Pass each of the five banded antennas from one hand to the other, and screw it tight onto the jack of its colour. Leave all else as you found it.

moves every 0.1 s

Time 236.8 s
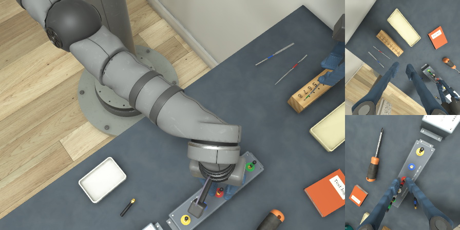C568 R523689280516597484405520526018e450624346 L577652336500600500472500404022e569608416

hold
hold
hold
hold
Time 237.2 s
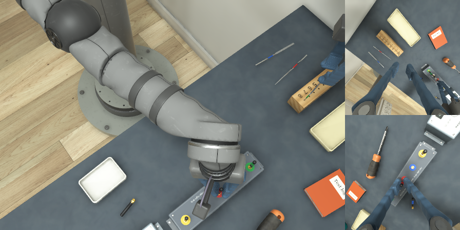C568 R523688280516597484403519517007e450625346 L577652336500600500472500404022e569608416

R500500500501501500500
R500500500502510498500
R500500500504520497500
R500500500505532495500
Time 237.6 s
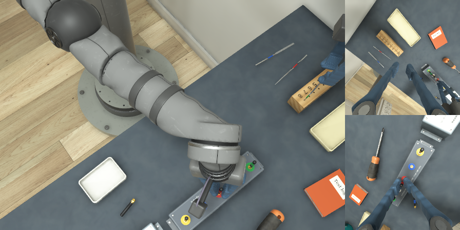C568 R523688280516598485406520528007e450624346 L577652336500600500472500404022e569608416

R500500500506539494500
R500500500506541493500
R500500499506537494500
R500500499504526495500
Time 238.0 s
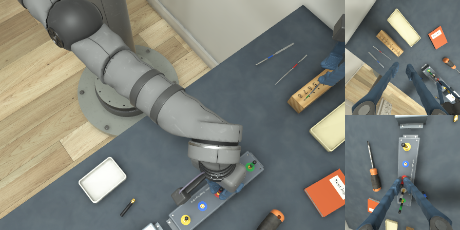C568 R523688280516598485427522565007e450624346 L577652336500600500472500404022e569608416

hold
R500500500
hold
hold
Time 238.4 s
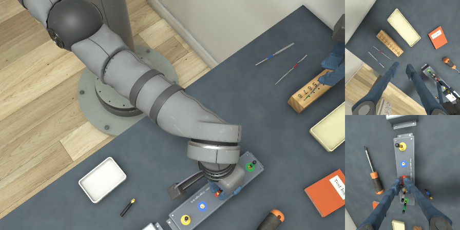C568 R523688280516597485433522571007e450625347 L577652336500600500472500404022e569608416

hold
R500500500500500500511
hold
hold
hold
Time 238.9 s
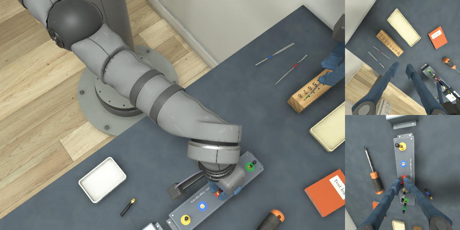C568 R523688280516598485433522571015e450625347 L577652336500600500472500404022e569608416

hold
hold
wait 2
R500494500500500500506 L496503499500503500508
R500488500500499500500 L492506497500507500500
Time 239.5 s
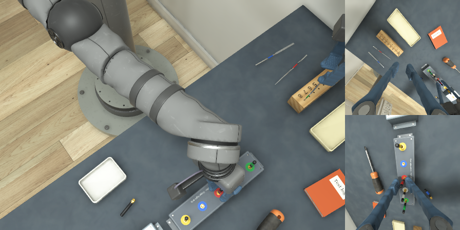C568 R523688280516597485433522571018e450625347 L576652336500600500471500404022e569608416

R499478500498495501500 L484512494500514500500
R498472500496490502500 L476516490500521500500
R494469500494483502500 L467522487500528500500
R489469501491477503500e488527501 L461527484500534500500e483526484
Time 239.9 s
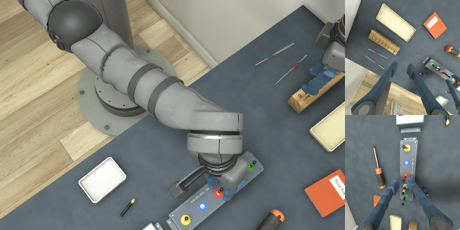C568 R522679280517597482425524562024e450627347 L569657333500600500450500413030e567612414

R481475502489470503500 L457530482500538499500e479530482
R475480503486466503500 L455532481500540500500
R470486504485463501500 L454532481500541500500
R468489505485462500500 L454532482500541500500
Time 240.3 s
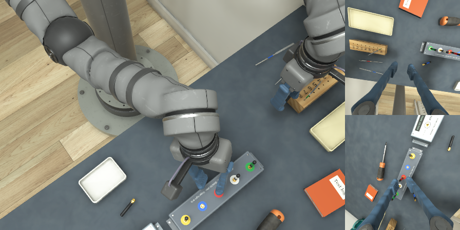C568 R515673281523594475409530528024e443641348 L556667327500600500419500441030e561621408

R466491505485461498500 L454532482500541500500
R465492505485461497500 L454532481500540500500
R466492506486461495500e448537496 L455533481500540500500
R466492506487461493500 L455533482500540500500
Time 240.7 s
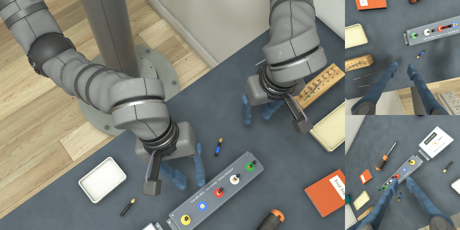C568 R504670283537589472407534484024e429655349 L542677321500600501402500481030e552628402

R467491507488461492500 L458534483499539500500
R467491507489462490500 L461535485499537500500e468524488
R469491506491465490500 L469533487499532499500e471522491
R473492506493469490500 L475530490499526499500
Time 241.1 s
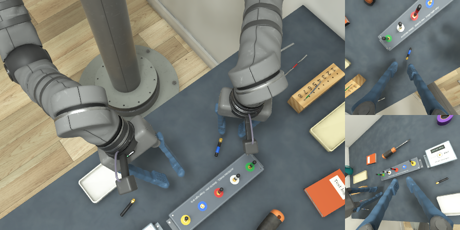C568 R495667285555581481425538446024e413662347 L530687316500600500402500519030e542635398

R479493504495476492500 L483523493500517500500
R486495503496483494500 L489517496500510500500
R491497502498490496500 L494510498500505500500
R496499501 L497505499
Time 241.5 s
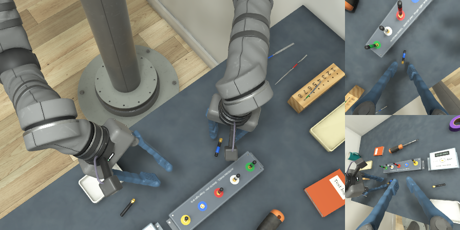C568 R490666286563577488439540432024e406664346 L526692315500600500405500531030e537638397

hold
R500500500500499500500
hold
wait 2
L500511500500500500492
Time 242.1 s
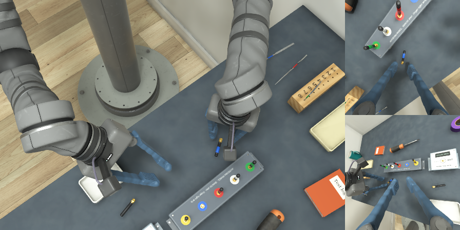C568 R490666286564576489440540431024e405664346 L526693315500600500405500531030e537639397

L500521500500501500500
L500527500
L500525500
L500520500499500500489
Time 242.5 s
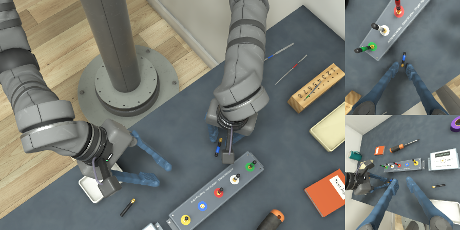C568 R490666286564576489440540431024e405664346 L526699315500600501405500532022e536641397

L500515500
L500510500
L500506499
hold
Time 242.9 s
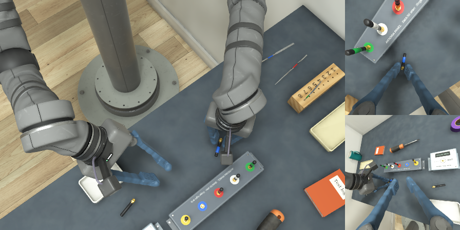C568 R490666286564576489440540431024e405664346 L526703315500600500405500532013e535643398

hold
L500504500500500500494
hold
hold
L500504500
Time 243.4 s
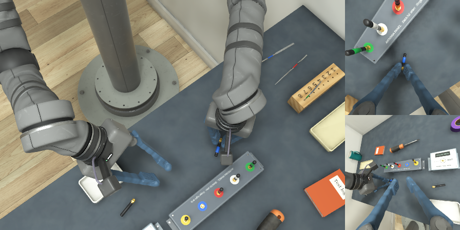C568 R490666286564576489440540431024e405664346 L526703315500600500405500532006e535643398

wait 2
L500497500
L500491500
L499486499498501501500
L497483498495503502500
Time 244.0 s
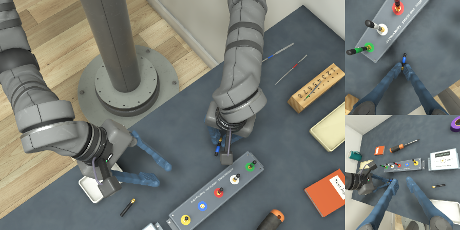C568 R490666286564576489440540431024e405664346 L526701315500600500405500532007e536642398

L494481497490507504500
L491479496485511507500
R501497504 L488475495479516510500
R503494510 L486472495474519514500
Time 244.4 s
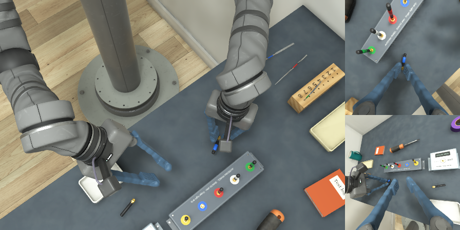C568 R490666286564576489440540431024e405664346 L524695314493599486409500541007e541645403

R507488520 L484470494472521517500
R511482529 L483468494470522520500
R514476539e507500503 L483467494471523522500
R517472545e509499502 L483467495471523524500
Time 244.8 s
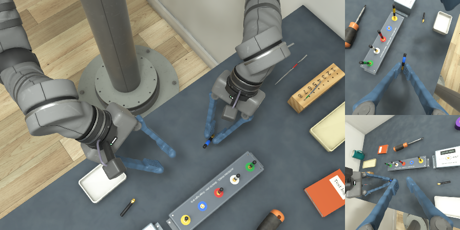C568 R492661293564576489440540431024e406664347 L518686312469587462421499561006e547653416

R518474545e511498501 L482467496473523526500
R518479540e511497501 L482468496474523527500
R517487530e511498502 L483470496478521526500
R515494521 L484473497481519524496
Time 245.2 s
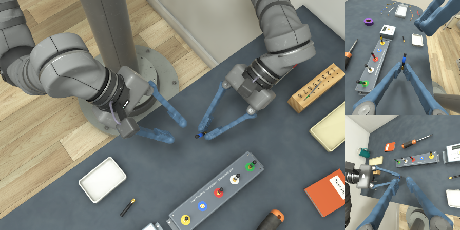C568 R498654306563576488439540431024e409664347 L513676310438563453439499579006e545659420

R512500512 L488479498485515519500
R509504506 L491484499489511514500
L495491499494506509509
hold
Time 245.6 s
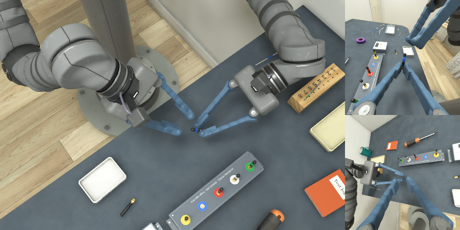C568 R501654309563576489440540431024e411664348 L510670310423545455450500587005e543659418

hold
hold
hold
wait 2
R502504499501500499500
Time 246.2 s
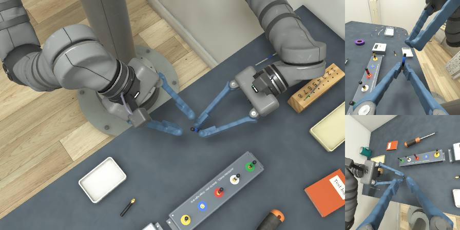C568 R501654309564576489440540431024e411664348 L509670310421542456451500587006e542659418

R505508498
R510515497501501498500
R514518496501501498500
R515520496
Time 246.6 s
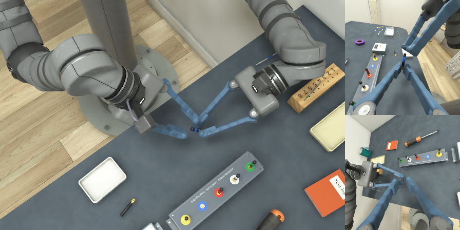C568 R504659308565576490440542432024e412666351 L509670310421542456451500587006e542659418

R515518496e509507513
R512514498500500499500
R508510499
R504505499 L500499500
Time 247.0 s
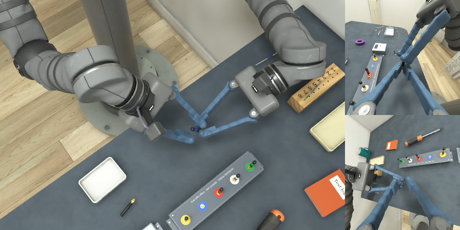C568 R508663308565575490441543432024e415667354 L509670310421542456451500587006e542659418

hold
hold
R500500500500500500476 L500500500
hold
hold
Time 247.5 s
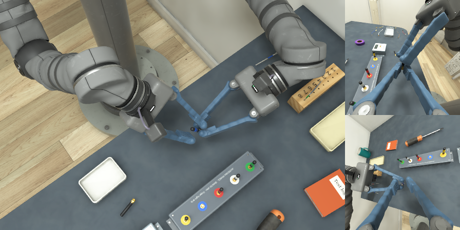C568 R508663308566575490441543432021e415668354 L509670310421542456451500587006e542659418

hold
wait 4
L500500500500500500516
hold
hold
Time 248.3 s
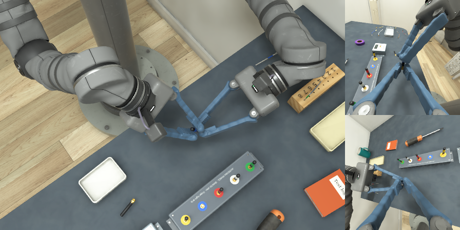C568 R508663308565575490440543432006e415668354 L509670310421542456451500587006e542659418

hold
hold
hold
L503499502
L507498504
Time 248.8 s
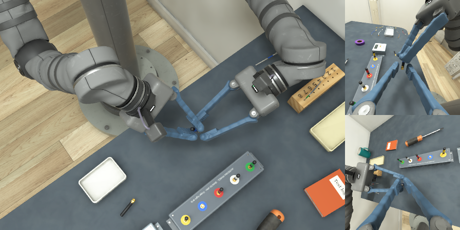C568 R508663308566575490441543432006e415668354 L509670310421542456452500587022e542659418

R500499498 L515496509501500497500
R499497495499499501500 L522494515503500494500
R499496488498497504500 L528490521506500488500e524486510
R500497478496494507500 L530487528510500482500
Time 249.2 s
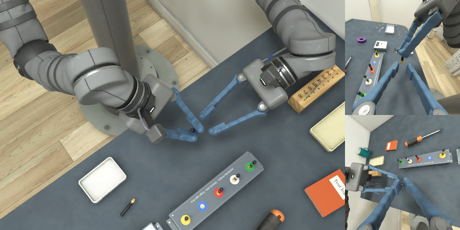C568 R508663306565575490441542431006e415667353 L515668314423547457451500587022e547658421

R503502465493491510500 L529485532514500476500
R507509452490488514500 L525483536517501470500
R510517442488486516500 L520482538519501466500
R512524437486485518500 L518481540520501464500
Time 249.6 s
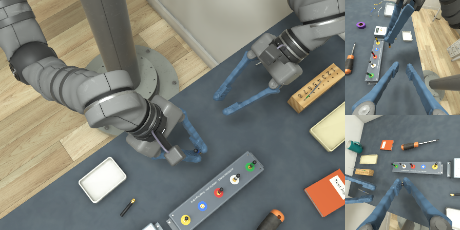C568 R510665294556583491445528421006e419656344 L523663324440573467452500588022e558647423

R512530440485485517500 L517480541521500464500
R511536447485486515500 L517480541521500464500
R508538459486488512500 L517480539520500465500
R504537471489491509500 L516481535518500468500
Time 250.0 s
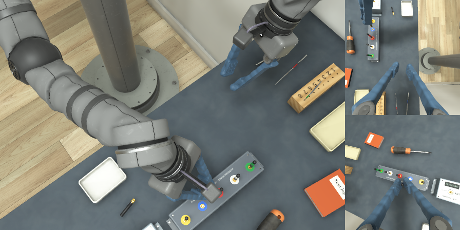C568 R513673278544589488454510412006e426643338 L527658335468593482452500587022e567627420

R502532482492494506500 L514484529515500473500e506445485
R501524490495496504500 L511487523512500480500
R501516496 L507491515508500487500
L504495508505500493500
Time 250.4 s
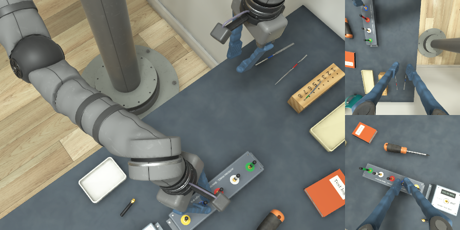C568 R514683272539591483460500408006e428642338 L531652344497600498452501587022e569612417

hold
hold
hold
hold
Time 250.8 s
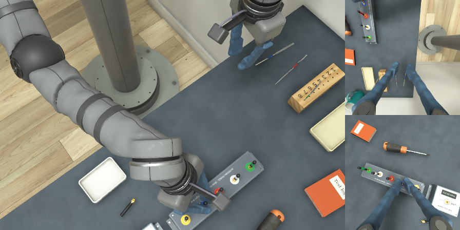C568 R514684272538591483460499408006e428642338 L532652345500600500452500587022e569610416

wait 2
R500500499498500496500
R500499499497500493500
R500499499495500488500
R500499500494500486500
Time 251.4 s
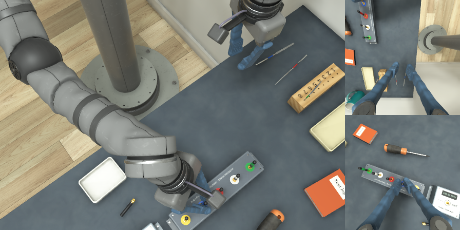C568 R514684272543588480460499408006e425645339 L532652345500600500452500588022e569610416

R500501500494500488500
R500502500496500491500
R500502500
R500502500
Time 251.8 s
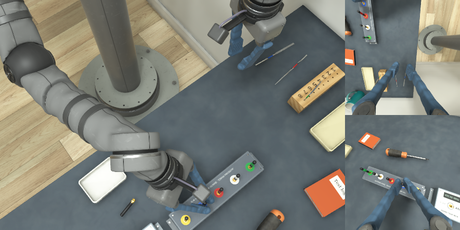C568 R514684272553582476460499408006e419652341 L532652345500600500452500588022e569610416

hold
hold
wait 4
R500501500
R500502500
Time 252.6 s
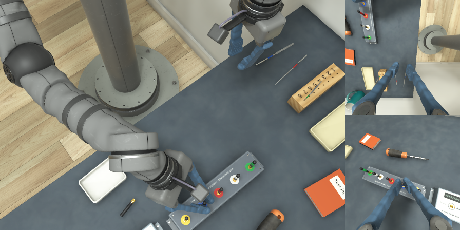C568 R514684272553581476460499408006e418653341 L532652345500600500452500588022e569610416

R500504500
R500505501
R500505501
R500504501
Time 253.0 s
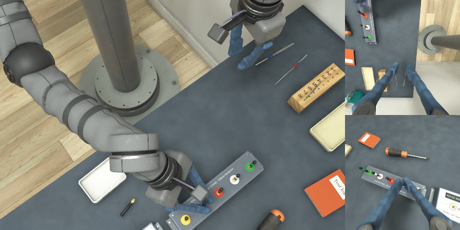C568 R514686272553581476460499408006e418653341 L532652345500600500452500588022e569610416

R500503500
hold
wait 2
R500502500500508500500
R500502499500517500500
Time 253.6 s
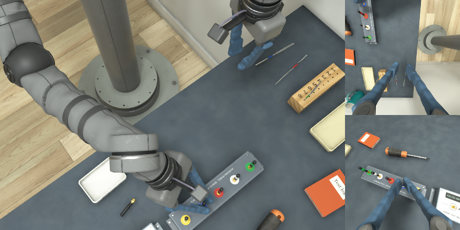C568 R514686272553581475459499409006e418653341 L532652345500600500452500588022e569610416

R500502499500526500500
R499502499500532500500
R499502499500536500500
R499502499500538500500
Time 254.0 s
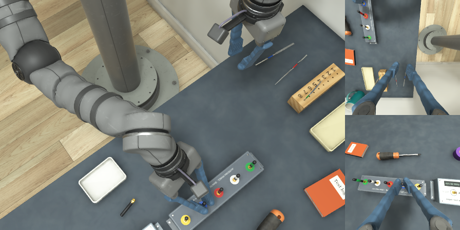C568 R514686272543581461434499425006e421656345 L532652345500600500452500588022e569610416

R499502499500539500500
R499502499500539500500
R498502500500539500500
R498502500500538500500
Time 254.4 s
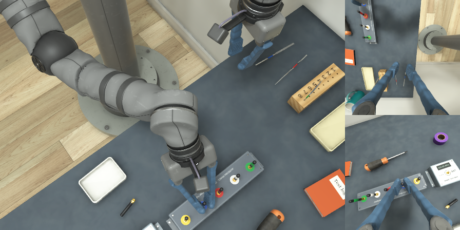C568 R513686271524581447410499457006e431656351 L532652345500600500452500588022e569610416

R498502500500538500500
R498502500500538500500
R498502500500535500500
R499502501499531500510
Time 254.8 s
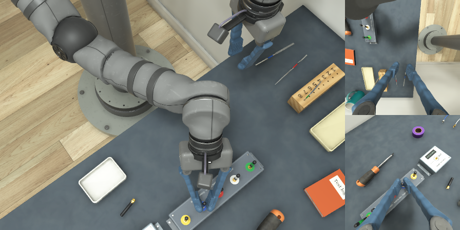C568 R513686271504581442400498491006e444648355 L532652345500600500452500587022e569610416

R499502501499521500508
hold
R500501501500505499500
hold
